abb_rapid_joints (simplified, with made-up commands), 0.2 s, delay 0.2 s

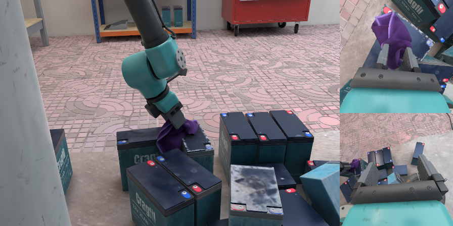R joints 40 78 84 117 49 -6, 625 -359 526, 84 34 -43, 40 -92 5, 94. L joints 12 117 48 -4 -11 139, 612 135 223, 43 -23 -87, -47 -88 1, 36. Camera -81 -256 622, 78 46 -43, 49 -87 -3
T_ROB_R: MoveAbsJ [40.3,78.3,83.6,116.9,48.8,-6.2], v10, fine, tool0;
T_ROB_R: g_MoveTo 94.0;
T_ROB_L: MoveAbsJ [12.3,117.0,47.8,-3.8,-10.8,139.3], v10, fine, tool0;
T_ROB_L: g_MoveTo 36.0;

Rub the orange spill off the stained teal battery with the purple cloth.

T_ROB_L: MoveAbsJ [10.7,107.9,62.2,-2.9,-12.0,137.8], v300, fine, tool0;
T_ROB_L: g_MoveTo 77.4;
